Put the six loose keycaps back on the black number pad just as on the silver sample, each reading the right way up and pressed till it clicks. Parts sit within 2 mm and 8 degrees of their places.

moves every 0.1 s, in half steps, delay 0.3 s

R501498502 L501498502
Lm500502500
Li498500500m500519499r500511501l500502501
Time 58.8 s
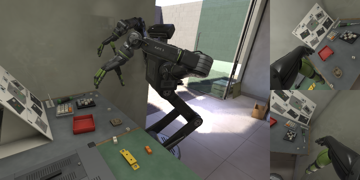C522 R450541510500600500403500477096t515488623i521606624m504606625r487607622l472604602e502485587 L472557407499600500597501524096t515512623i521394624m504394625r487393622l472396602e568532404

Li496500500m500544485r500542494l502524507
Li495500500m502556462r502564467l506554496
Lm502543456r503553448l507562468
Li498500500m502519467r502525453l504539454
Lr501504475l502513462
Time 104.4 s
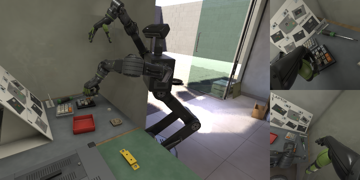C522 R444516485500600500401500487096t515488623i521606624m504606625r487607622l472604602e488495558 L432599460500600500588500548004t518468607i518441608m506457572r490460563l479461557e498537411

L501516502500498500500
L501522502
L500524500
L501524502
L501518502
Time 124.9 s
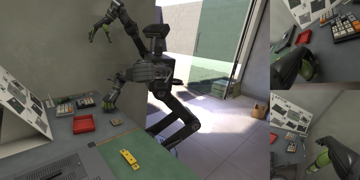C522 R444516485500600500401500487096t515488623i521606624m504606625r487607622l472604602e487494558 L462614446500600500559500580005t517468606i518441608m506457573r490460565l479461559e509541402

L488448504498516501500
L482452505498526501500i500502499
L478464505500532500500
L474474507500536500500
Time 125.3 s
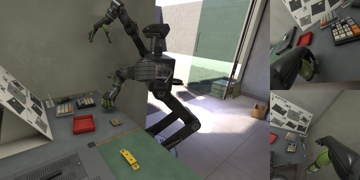C522 R444516485500600500401500487096t515488623i521606624m504606625r487607622l472604602e487494558 L461608446500600500562500579004t518468606i518441608m506457572r490460564l478461558e512539402

L474482507500536500500e524502490
L474488507500536500500e522502491
L474490507500538500500
L474494507501538502500
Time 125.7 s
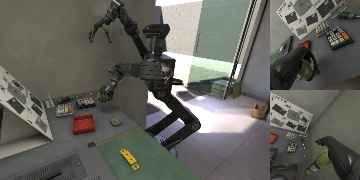C522 R444516485500600500401500487096t515488623i521606624m504606625r487607622l472604602e487494558 L456600447500600500580500560004t518468606i518441608m506457572r490459564l478461558e519538399

L474496507501536502500
L476498506500536500500
L476498506500538500500
L473496505501538502500
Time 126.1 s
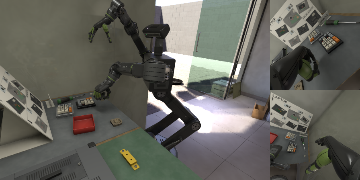C522 R444516485500600500401500487096t515488623i521606624m504606625r487607622l472604602e487494558 L450599448500600500594500535004t518468606i518441608m506457572r490459564l478461558e522540398

L473496505501536502500
L476498506501536502500e502502499
L477500508500536500500e496496502
L476498506500536500500
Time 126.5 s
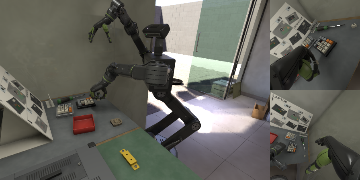C522 R444516485500600500401500487096t515488623i521606624m504606625r487607622l472604602e487494558 L444598449500600500600500508004t518468606i518441608m506457572r490459564l478461558e523542397

L476498506500534500500
L478496505501532502500
L478496505501532502500
L480498504501530502500
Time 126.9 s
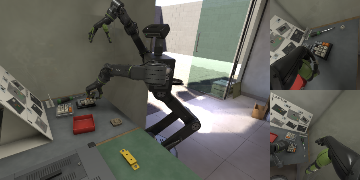C522 R444516485500600500401500487096t515488623i521606624m504606625r487607622l472604602e487494558 L438599449500600499598499481004t518468606i518441608m506457572r490459564l478461558e521541398

L480498506500530500500
L480498506500530500500
L480498506500530500500
L480498504500530500500
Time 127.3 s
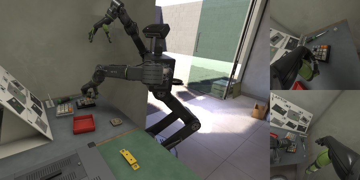C522 R444516485500600500401500487096t515488623i521606624m504606625r487607622l472604602e488494558 L433599450500600500591500458004t518468606i518441608m506457572r490459564l478461558e517542399

L480498504500530500500
L480498504500532500500e471502513
L478498505498534501500
L476498506499534503500
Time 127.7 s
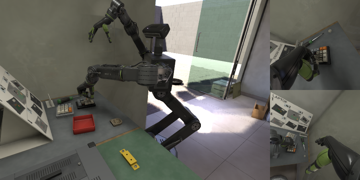C522 R444516485500600500401500487096t515488623i521606624m504606625r487607622l472604602e488494558 L429599451500600500581500441004t518468606i518441608m506457572r490459564l478461558e513543400

L479498507501532502500
L482498505500528500500
L486498503500522500500
L490498503500514500500
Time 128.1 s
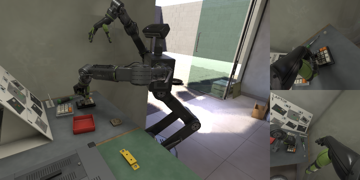C522 R444516485500600500401500487096t515488623i521606624m504606625r487607622l472604602e488494558 L423599452500600500561500421004t518468606i518441608m506457572r490459564l478461558e504545404

L495496503500508500500
hold
hold
L502498504498500501500
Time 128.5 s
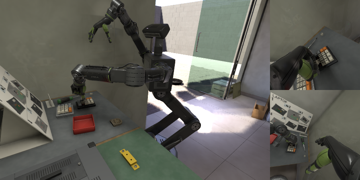C522 R444516485500600500401500487096t515488623i521606624m504606625r487607622l472604602e488494558 L420599452500600500549500413004t518468606i518441608m506457572r490459564l478461558e500547407

hold
hold
hold
hold
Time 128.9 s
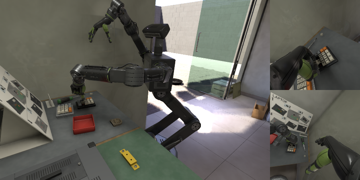C522 R444516485500600500401500487096t515488623i521606624m504606625r487607622l472604602e488494558 L420599452500600500548500412004t518468606i518441608m506457572r490459564l478461558e499547407

hold
L503506501
L502516499
L500522500
L501522502
L504522503
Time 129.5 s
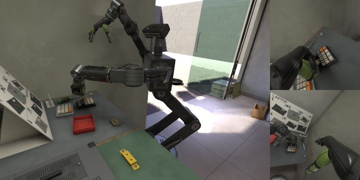C522 R444516485500600500401500487096t515488623i521606624m504606625r487607622l472604602e488494558 L420601452500600500548500412004t518468606i518441608m506457572r490459564l478461558e499548407

L503518501
L501510502
L501504502
hold
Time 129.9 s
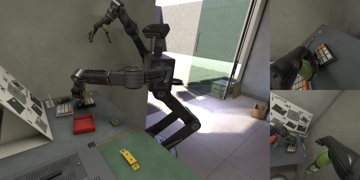C522 R444516485500600500401500487096t515488623i521606624m504606625r487607622l472604602e488494558 L420606452500600500548500412004t518468606i518441608m506457572r490459564l478461558e499550406

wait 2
Li500501500
Li500501500
Lt500503501i500498500
L502498504t500504500i500496500
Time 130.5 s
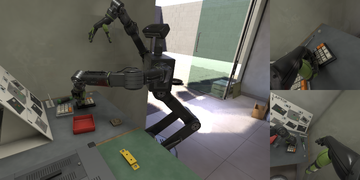C522 R444516485500600500401500487096t515488623i521606624m504606625r487607622l472604602e488494558 L420607452500600500548500412004t518468606i518441608m506457572r490459564l478461558e499550407

Lt500503500i499495500
Lt500500499m500500501r500500501l500500501
Lt500499500m500500502r500500502
hold
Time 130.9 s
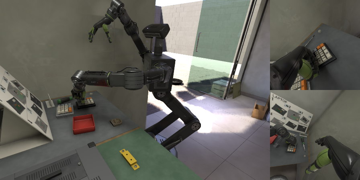C522 R444516485500600500401500487096t515488623i521606624m504606625r487607622l472604602e488494558 L420607452500600500548500412009t518471607i518439608m506457572r490459564l478461558e499550407

L502486508500502500500t500503500i500496499m500500502l501500501
L500468518500506500500e495480507
L499458541500514500500i500497500
L497464572500526500500
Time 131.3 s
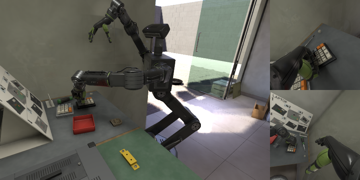C522 R444516485500600500401500487096t515488623i521606624m504606625r487607622l472604602e488494558 L420607452500600500548500412009t518470606i518436608m506457573r490459565l478461559e499550407

L496478590500534500500
L495490598500536500500
L498494598500536500500e444496557
L498496598500536500500
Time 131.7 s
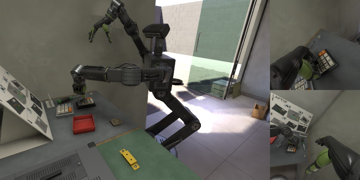C522 R444516485500600500401500487096t515488623i521606624m504606625r487607622l472604602e488494559 L419599463500600500535500406014t518474606i517432608m506457574r490459566l479461559e492547413

L497498597500536500500
L497500597500536500500
L496506588500534500500e456512571
L499512575500528500500e464510564
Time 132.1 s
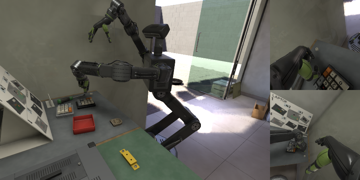C522 R444516485500600500401500487096t515488623i521606624m504606625r487607622l472604602e488495558 L418599485500600500508500400014t518474606i517432608m506457574r490459566l479461559e480548426

L500516556500520500500e474514550
L502520533500512500500e485516531
L501516515501506502500e490508516
Le497506504
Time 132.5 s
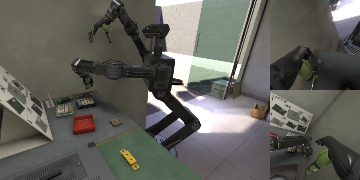C522 R444516485500600500401500487096t515488623i521606624m504606625r487607622l472604602e488494558 L417600501500600499486499401014t518474606i517432608m506457574r490459566l479461559e473549437

hold
hold
hold
hold
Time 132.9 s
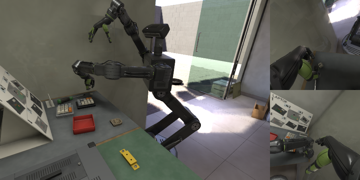C522 R444516485500600500401500487096t515488623i521606624m504606625r487607622l472604602e488494558 L417604505500600500480500402014t518474606i517432608m506457574r490459566l479461559e471552441

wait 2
L501512502t500499500i500502499m500500499
L501528502500502500500m500500498r500500499l500500499
L501538502m500500499r500501500l500499500
L501536502t500499500m500500499r500500499l500500499
L504528503l500500499e497508504
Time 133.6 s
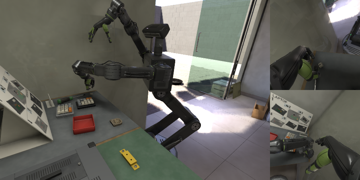C522 R444516485500600500401500487096t515488623i521606624m504606625r487607622l472604602e488494558 L417606505500600500480500402014t518473606i517433608m506457574r490459566l479461559e470554442

L504518503m500500499r500500498e497504504
L501508502500500500500m500500501r500500501l500500501
Li500500501m500500502
hold
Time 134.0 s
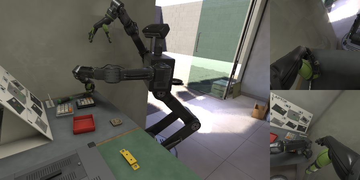C522 R444516485500600500401500487096t515488623i521606624m504606625r487607622l472604602e488494558 L417613505500600500479500402012t518472606i517434607m507457573r490460565l479461558e470556442

Lt500495500i501504500
Li501505500
Li501505500
Li500505500
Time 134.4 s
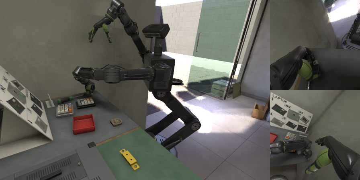C522 R444516485500600500401500487096t515488623i521606624m504606625r487607622l472604602e488494558 L417614505500600500479500402011t518471606i518435608m507457574r490460566l479461559e470557442

Lt500499500i500505500
Lt500503500i500501500
Lt500502499i500500499m500500499r500500499l500500499
Lt500500499i500502499m500500498r500500498
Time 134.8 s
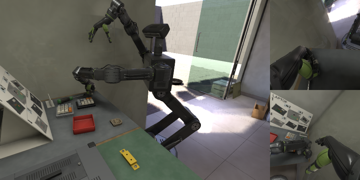C522 R444516485500600500401500487096t515488623i521606624m504606625r487607622l472604602e488494558 L417614505500600500479500402005t518468607i518440608m507457574r490460566l479461559e470557442

Lt500498499l500500498
Lt500498500m500500498
Lt500499500m500500501r500500501l501500501
L504498503m500500501l501500501
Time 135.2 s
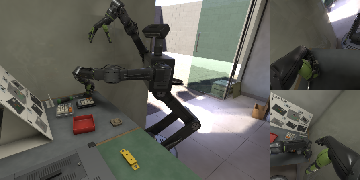C522 R444516485500600500401500487096t515488623i521606624m504606625r487607622l472604602e488494558 L417614505500600500479500402005t518469606i518441608m507457573r490460564l478461558e470557442

Lm499500500r499500500
R502488504 L501494502m500500499l500500499
R502470504 L501484502
R504456503 L501470502500496500500
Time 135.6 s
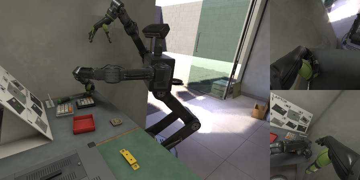C522 R444516485500600500401500487096t515488623i521606624m504606625r487607622l472604602e488494558 L417614505500600500479500402005t518468606i518441608m506457573r490460565l479461559e470557442

R504450503 L501456497500488500500
R503456501 L501454493500480500500
R503468501 L503462489500472500500
R502482504 L502470487500466500500e519468467
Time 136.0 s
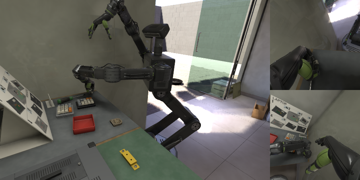C522 R444508485500600500401500487096t515488623i521606624m504606625r487607622l472604602e490494553 L417608505500600500483500401005t518468606i518441608m507457572r490460564l479461558e471554441

R502492504 L501478488500464500500
L501482488500462500500
L502486487500462500500
L502488487498462501500
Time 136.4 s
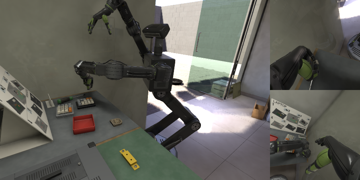C522 R444503485500600500401500487096t515488623i521606624m504606625r487607622l472604602e492495549 L417602502500600500504500400005t518468606i518441608m507457572r490460564l479461558e474549435

L502492487498462501500
L501492486500462500500e522466482
L501492486500462500500
L502492487500462500500
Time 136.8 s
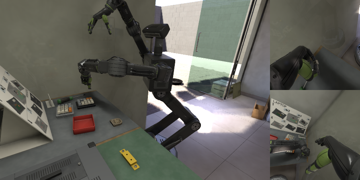C522 R444503485500600500401500487096t515488623i521606624m504606625r487607622l472604602e492495549 L417600499500600500532500405005t518468606i518441608m507457572r490460564l479461558e479544429

R502498504 L502494487500464500500
L502496487498464501500
L502496487498464501500
L503496489500466500500
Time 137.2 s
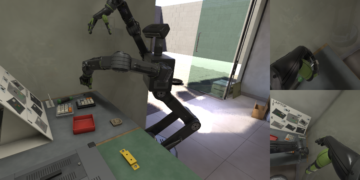C522 R444503485500600500401500487096t515488623i521606624m504606625r487607622l472604602e492495549 L417599495500600500560500420005t518468606i518441608m507457572r490460564l479461558e484534425

L502498490500466500500e510478502
L502498490500466500500e506490499
L501498488500468500500e506492499
L501498488498468501500e503496501
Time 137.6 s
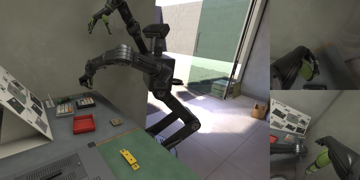C522 R444503485500600500401500487096t515488623i521606624m504606625r487607622l472604602e492495549 L417599492500600500577500436005t518468606i518441608m507457572r490460564l479461558e486528426

L502498490498468501500e501502497
L502498490500468500500e500506496
L502498490500468500500e499504498
L501496488498466501500
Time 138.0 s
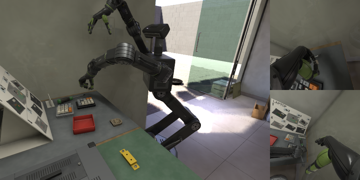C522 R444503485500600500401500487096t515488623i521606624m504606625r487607622l472604602e492495549 L417599489499600500590500457005t518468606i518441608m507457572r490460564l479461558e488526426

L502498487497464499500
L502498487499464498500
L502498487500464500500
L502498487500462500500
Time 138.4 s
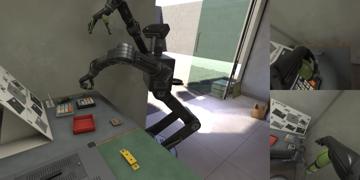C522 R444503485500600500401500487096t515488623i521606624m504606625r487607622l472604602e492495549 L417599486500600500599500485005t518468606i518441608m507457572r490460564l479461558e487525427

L502498487498462501500e492486520
L501498488498462501500e492486523
L501496488500462500500e492490523
L501498486499462498500
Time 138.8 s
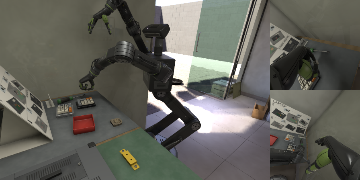C522 R444503485500600500401500487096t515488623i521606624m504606625r487607622l472604602e492495549 L417599483500600500600500510005t518468606i518441608m507457572r490460564l479461558e487524428

L501498486497462499500
L501498486498462501500
L501498488500462500500e486510512
L501498488500462500500e484518508
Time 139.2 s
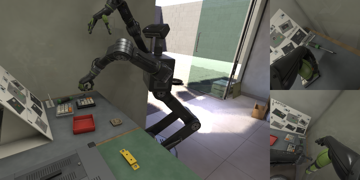C522 R444503485500600500401500487096t515488623i521606624m504606625r487607622l472604602e492495549 L417599479500600500591500541005t518468606i518441608m507457572r490460564l479461558e484522434

L501498486498462501500
L501498486497462499500
L502496487499462498500
L501498488500462500500
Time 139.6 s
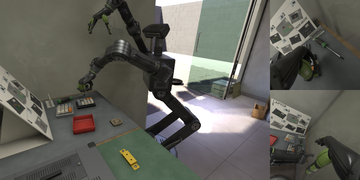C522 R444503485500600500401500487096t515488623i521606624m504606625r487607622l472604602e492495549 L417599476499600500576500565005t518468606i518441608m507457572r490460564l479461558e482524437

L500498487498462501500
L502498487498462501500
L502496487500462500500e489502522
L501496486500464500500
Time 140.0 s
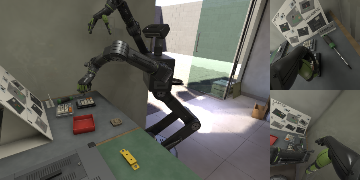C522 R444503485500600500401500487096t515488623i521606624m504606625r487607622l472604602e492495549 L417599473500600500554500584005t518468606i518441608m507457572r490460564l479461558e479525441

L501496486498464501500
L501498486497462499500
L500498487499462498500
L500498487500462500500
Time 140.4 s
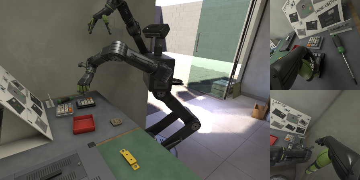C522 R444503485500600500401500487096t515488623i521606624m504606625r487607622l472604602e492495549 L417598469500600500528500596005t518468606i518441608m507457572r490460564l479461558e477526444

L502498487498462501500
L502498487498462501500
L501498486500462500500e490510516
L501498486500462500500
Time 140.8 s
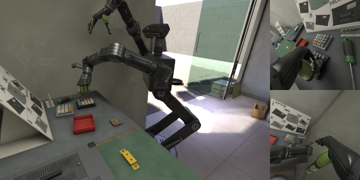C522 R444503485500600500401500487096t515488623i521606624m504606625r487607622l472604602e492495549 L417599466500600500499500600005t518468606i518441608m507457572r490460564l479461558e474529448

L502496487498464501500
L502498490498466501500
L500498491500472500500
L501498493500478500500
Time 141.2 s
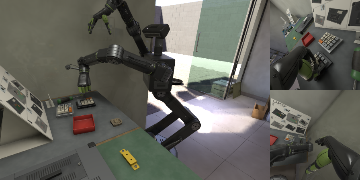C522 R444503485500600500401500487096t515488623i521606624m504606625r487607622l472604602e493495549 L417599463500600500470500596005t518468606i518441608m507457572r490460564l479461558e472531450

L502496495500484500500
L504498498500490500500
L503498501
hold
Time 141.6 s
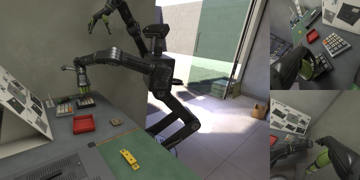C522 R444503485500600500401500487096t515488623i521606624m504606625r487607622l472604602e493495549 L417599461500600500454500589005t518468606i518441608m507457572r490460564l479461558e471534451

hold
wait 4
L501506502
L501516502500498500500
L501522502
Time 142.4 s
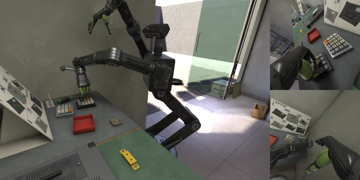C522 R444503485500600500401500487096t515488623i521606624m504606625r487607622l472604602e493495549 L417599460500600500452500588005t518468606i518441608m507457572r490460564l479461558e471534452

L501524502
L503522501
L503518501
L503510501
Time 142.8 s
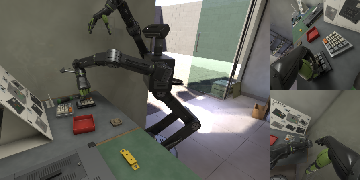C522 R444503485500600500401500487096t515488623i521606624m504606625r487607622l472604602e493495549 L417603460500600500452500588005t518468606i518441608m507457572r490460564l479461558e470537452

L501504502
hold
L502498504
hold
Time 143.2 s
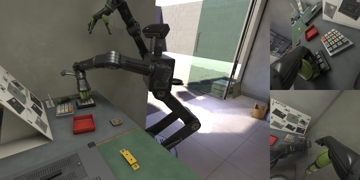C522 R444503485500600500401500487096t515488623i521606624m504606625r487607622l472604602e493495549 L417607460500600500452500588005t518468606i518441608m507457572r490460564l479461558e470539451

hold
Li500501499m500500499r500500499
Lr500500499
Lt500501500i500499500m500500501r500500501
Lt500504500i500497500m500500501r500500501
hold
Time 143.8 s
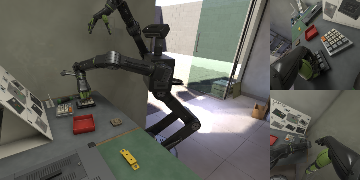C522 R444503485500600500401500487096t515488623i521606624m504606625r487607622l472604602e493495549 L417607460500600500452500588005t518468606i518441608m507457572r490460564l479461558e470539451

Lt500501500i499496500m500500501l500500501
Lt500502500i499494500r500500501
L502488504496504500500m500500501l500500501
L501476506490510498500r500500501l501500501
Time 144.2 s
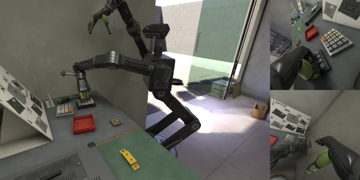C522 R444503485500600500401500487096t515488623i521606624m504606625r487607622l472604602e493495549 L417607460500600500452500588010t517472606i518438608m507457572r490460564l479461558e470539451

L502470508483518498500m499500501e502478521
L500472509480522497500r500500501e501476529
L501476511478524498500
L501478511477526499500
